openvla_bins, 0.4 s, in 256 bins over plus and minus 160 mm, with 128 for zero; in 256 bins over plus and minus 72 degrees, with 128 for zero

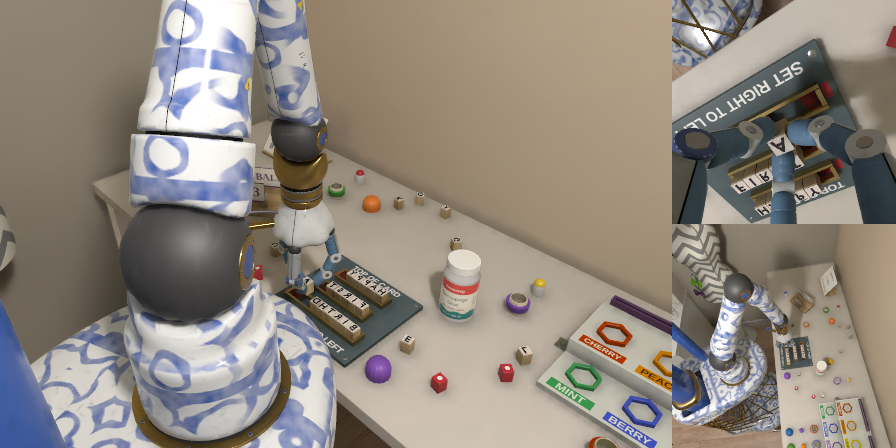R -49 87 880, 0 82 57, 28 -55 79, 14, tips 0 -16 146, 11 6 145, -15 8 146. Base. Camera 1361, 0 -83 -56

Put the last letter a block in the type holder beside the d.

128 141 136 128 126 127 1 128 128 128 128 128 128 128 128 128 128 128 128
